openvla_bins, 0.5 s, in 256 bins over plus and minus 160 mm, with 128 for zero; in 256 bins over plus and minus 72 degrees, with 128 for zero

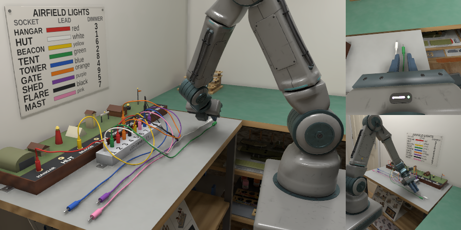R 136 7 1189, 33 36 87, 91 14 -40, 21. Base. Camera 426, 0 -95 -31

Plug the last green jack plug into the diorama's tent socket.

141 137 159 128 129 128 48 128 128 128
